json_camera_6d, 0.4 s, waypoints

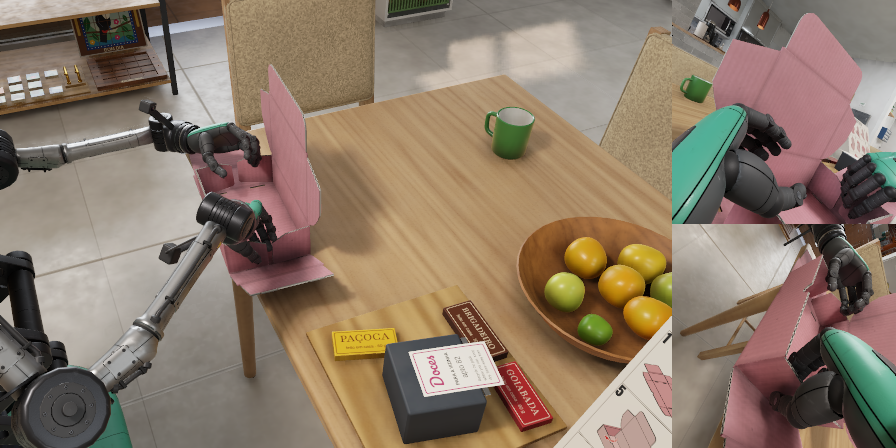R -141 52 1156, 34 61 72, -36 -62 70, 0, tips 15 37 124, 21 51 125, 5 51 124, -12 46 122, -28 48 109. L -191 -114 1265, 43 71 -55, -84 54 4, 41, tips 16 -19 125, 21 -75 126, 4 -75 125, -13 -76 121, -25 -79 109. Base. Camera 1591, 3 -76 -65
{"right": {"position": [-0.141, 0.052, 1.156], "rotation": [-0.872, 0.489, -0.009, -0.356, -0.621, 0.699], "gripper": 0.000, "thumb": [0.015, 0.037, 0.124], "index": [0.021, 0.051, 0.125], "middle": [0.005, 0.051, 0.124], "ring": [-0.012, 0.046, 0.122], "little": [-0.028, 0.048, 0.109]}, "left": {"position": [-0.191, -0.114, 1.265], "rotation": [-0.326, -0.448, -0.833, -0.842, 0.538, 0.040], "gripper": 0.041, "thumb": [0.016, -0.019, 0.125], "index": [0.021, -0.075, 0.126], "middle": [0.004, -0.075, 0.125], "ring": [-0.013, -0.076, 0.121], "little": [-0.025, -0.079, 0.109]}, "base": [0.000, 0.000, 0.000]}

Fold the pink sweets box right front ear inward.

{"right": {"position": [-0.139, 0.050, 1.155], "rotation": [-0.876, 0.482, -0.017, -0.354, -0.618, 0.702], "gripper": 0.002, "thumb": [0.015, 0.035, 0.124], "index": [0.021, 0.054, 0.125], "middle": [0.005, 0.052, 0.124], "ring": [-0.012, 0.048, 0.122], "little": [-0.028, 0.049, 0.109]}, "left": {"position": [-0.190, -0.108, 1.271], "rotation": [-0.381, -0.422, -0.822, -0.814, 0.575, 0.082], "gripper": 0.027, "thumb": [0.016, -0.029, 0.123], "index": [0.021, -0.068, 0.125], "middle": [0.004, -0.071, 0.124], "ring": [-0.013, -0.070, 0.121], "little": [-0.028, -0.072, 0.110]}, "base": [0.000, 0.000, -0.001]}
